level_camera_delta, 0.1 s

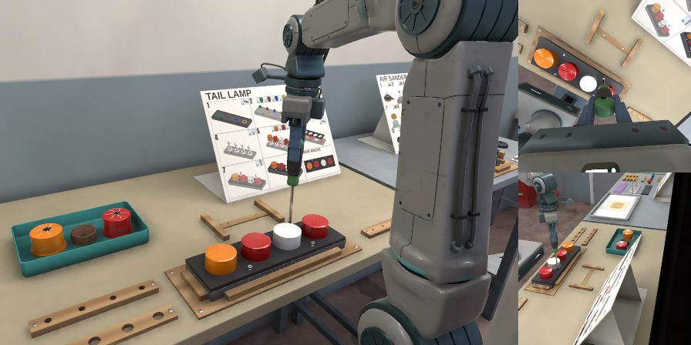R 92 275 755, 1 100 2, 31 -2 95, 31. Base. Camera 1351, 2 40 92, 100 -6 0

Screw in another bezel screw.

R499505501500560501490 B500500500
